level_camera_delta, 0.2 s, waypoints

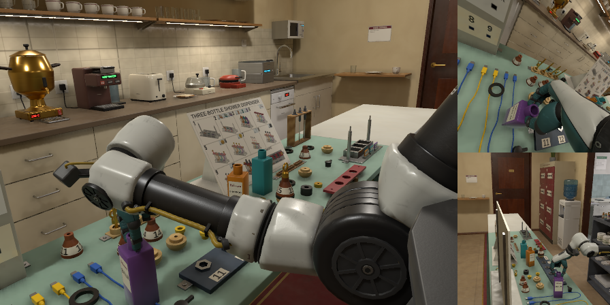R -183 322 541, 0 100 0, -44 0 90, 21, tips 15 26 124, 24 62 126, 6 62 126, -10 40 66, -22 39 59. Base. Camera 459, -1 29 96, 100 3 0

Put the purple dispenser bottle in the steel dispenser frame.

R500500500500500500482t503530490i498485495m499490494r500500497l501500498 B500500500
